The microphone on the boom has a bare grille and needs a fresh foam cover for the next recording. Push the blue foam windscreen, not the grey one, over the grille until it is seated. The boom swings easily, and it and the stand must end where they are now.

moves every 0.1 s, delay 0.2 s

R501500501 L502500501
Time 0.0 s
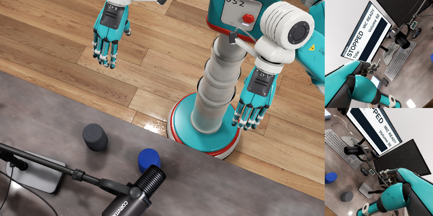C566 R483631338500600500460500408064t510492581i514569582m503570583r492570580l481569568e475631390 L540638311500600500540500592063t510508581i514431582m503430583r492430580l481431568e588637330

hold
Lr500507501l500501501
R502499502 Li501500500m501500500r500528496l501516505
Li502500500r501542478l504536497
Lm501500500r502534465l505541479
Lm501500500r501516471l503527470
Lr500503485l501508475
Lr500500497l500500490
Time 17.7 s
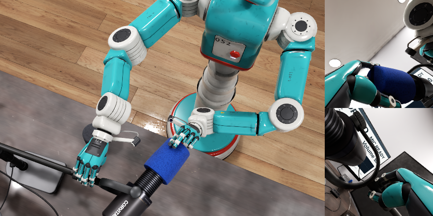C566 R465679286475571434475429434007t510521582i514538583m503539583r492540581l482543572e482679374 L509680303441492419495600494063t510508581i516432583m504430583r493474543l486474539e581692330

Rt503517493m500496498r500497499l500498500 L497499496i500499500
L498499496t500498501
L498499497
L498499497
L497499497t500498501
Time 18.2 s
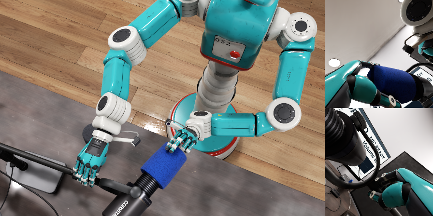C566 R465679286475571434475429434007t510521582i514538583m503538583r492540581l482543572e482679374 L507680300441493419495600494063t510508581i516431582m504430583r493474543l486474539e579692330

L497498496
L498498496i499502501
L498499497
L498499497
L498499497i500502501
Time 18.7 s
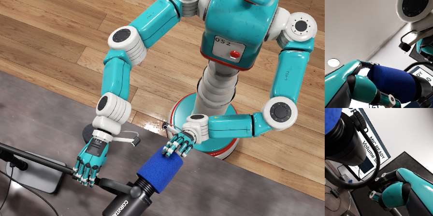C566 R465679286475571434475429434007t510521582i514538583m503538583r492540581l482543572e482679374 L504680298441493419495600494063t510506582i515431582m504430583r493474543l486474539e577692331

L498499497
L498499497i500503501
L498499496
L498499496
L497499497
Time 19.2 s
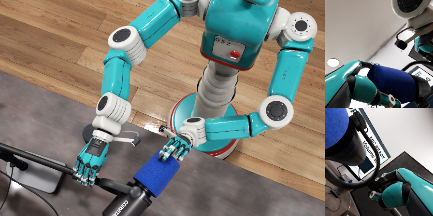C566 R465679286475571434475429434007t510521582i514538583m503538583r492540581l482543572e482679374 L502680295441492419495600494063t510506582i516431582m504430583r493474543l486474539e574691332

Rt502517493l501497499 L498499497t500500499
L499499497
L499499498t500501500i500503501
L499499499
R502499503 L502499503
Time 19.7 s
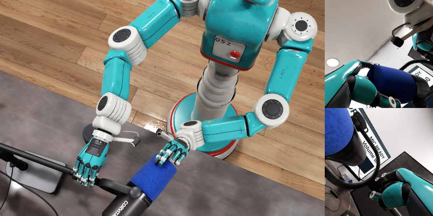C566 R465679286475571434475429434007t510521582i514538583m502539583r492540581l482543572e482679374 L501680293442492419495600494063t510506581i516431582m504430583r493474543l486474539e572691332

hold
Rt503516494l500498500 Li499504501
hold
Lt500498501
hold
L502499502
L504499504i500501501
Rt501509497i500495498m500498499r500498499 L506499507
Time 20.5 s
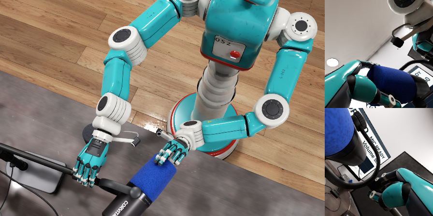C566 R465679286475571434475429434007t510521582i514538583m502538583r492540581l482543572e482679374 L501680294441493419495600494063t510508581i515433583m504430583r493474543l486474539e572691332

Rt500501500i500499500m500501500r500501500l499500500 L510499510
Rt500498500i500502500m500502500r500502500l500502500 L514500514i500501500
Rt500497500i500504500m500504500r500505500l500504500 L517500519t500501500
Rt500492500i500511500m500510500r500508500l500508500 L519500523t500502499i500497499
Rt500484499i500519499m500515500r500518499l500512500 L519500523i500495498r500500501
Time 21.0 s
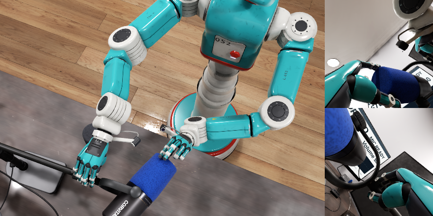C566 R465679286475571434475429434011t510519582i514539583m502540583r492541580l482544572e482679374 L505680298441493419495600494063t510506582i515436584m504430583r493474543l486474539e578693331

R502499503t500488500i500515500m500513500r500514500 L517499519t500501500
R503498504t500493500i500508500m500508500r500508500 L512499514
R504494508l500503500 L508499508i501496499e504498499
R505488513r500499500 L504500504
R507483517
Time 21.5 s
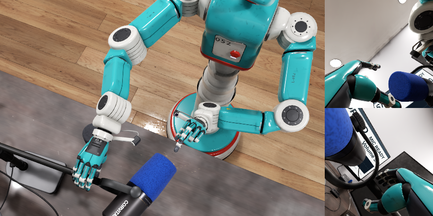C566 R465679287475571434475429434041t510505582i514557583m502555583r492557580l482557572e481679375 L513680308441493419495600494063t510508581i515434583m504430583r493474543l486474539e586694330

R509479521
R509479521l500499500
R507484517
R505490510
R503495505
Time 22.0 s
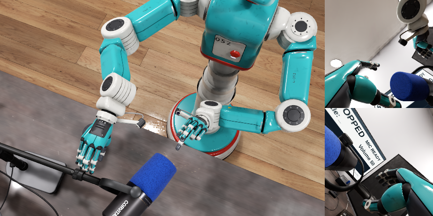C566 R468670295475571434475429434041t510505582i514557583m502556583r492557580l482558572e476677381 L513680308441493419495600494063t510508581i516431582m504430583r493474544l486474539e586694330

hold
hold
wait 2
R501500500
hold
hold
